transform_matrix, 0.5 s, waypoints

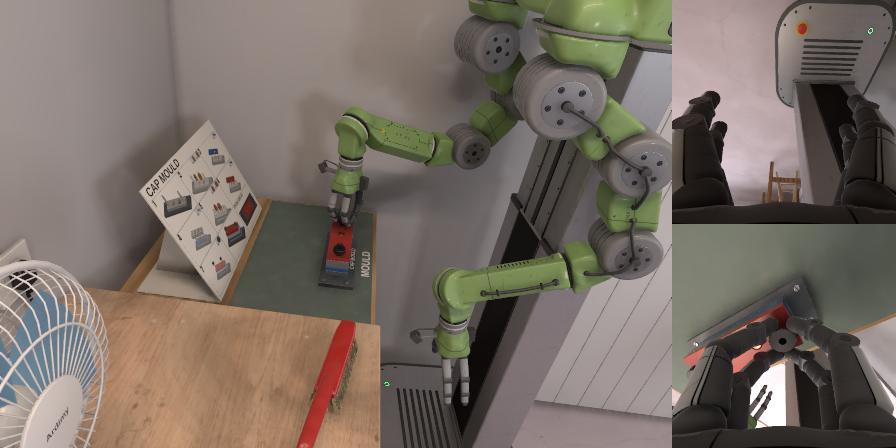R 357 -129 892, 0 0 -100, -52 -85 0, 7, tips 18 -13 146, 18 10 146, -18 7 146, -18 -7 146. L 97 190 695, -17 0 -99, 0 -100 0, 126, tips 18 74 147, 18 -74 147, -18 -74 147, -18 74 147. Base. Camera 438 908 1520, -5 -85 -53, -100 0 10
right matrix: 0.854 -0.521 -0.005 0.357 -0.521 -0.854 0.005 -0.129 -0.007 -0.002 -1.000 0.892; gripper: 0.007; thumb: 0.018 -0.013 0.146; index: 0.018 0.010 0.146; middle: -0.018 0.007 0.146; ring: -0.018 -0.007 0.146
left matrix: 0.985 -0.001 -0.171 0.097 -0.001 -1.000 0.002 0.190 -0.171 -0.002 -0.985 0.695; gripper: 0.126; thumb: 0.018 0.074 0.147; index: 0.018 -0.074 0.147; middle: -0.018 -0.074 0.147; ring: -0.018 0.074 0.147
base: 0.000 0.000 0.000

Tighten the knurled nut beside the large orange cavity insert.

right matrix: -0.181 -0.983 0.000 0.357 -0.983 0.181 0.002 -0.130 -0.002 0.000 -1.000 0.892; gripper: 0.000; thumb: 0.018 0.000 0.142; index: 0.018 -0.005 0.139; middle: -0.018 -0.010 0.138; ring: -0.018 0.008 0.138
left matrix: 0.985 -0.001 -0.171 0.098 -0.001 -1.000 0.001 0.190 -0.171 -0.001 -0.985 0.695
